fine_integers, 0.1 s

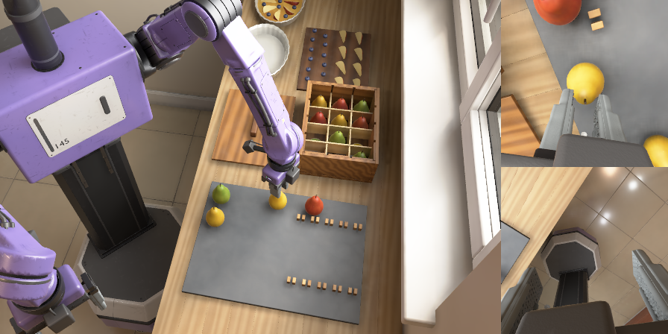R 553 -207 399, 0 0 -100, 0 -100 0, 94. L 424 346 97, 0 0 -100, 27 -96 -1, 23. Base. Camera 929 -111 1205, -45 33 -83, 60 80 -1
55318,-20734,39928,31414,-1,-7,9400,42397,34575,9691,-31085,-4197,49,2334,0,0,0

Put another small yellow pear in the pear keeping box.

55288,-20704,39950,31419,-6,-3,9400,42335,34508,9111,-31124,-4207,35,2334,-2,-1,-3
